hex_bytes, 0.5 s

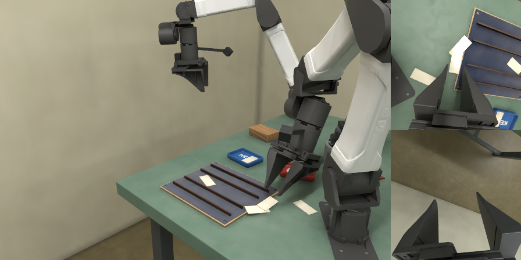R 24 297 1165, 4 100 -1, -19 0 -98, 75. L 152 373 622, -36 90 -23, -71 -11 69, 29. Camera 1212, -1 37 93, 100 2 0

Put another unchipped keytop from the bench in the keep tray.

8007FF80080080080000084C7C789F6EB57D7B49BD
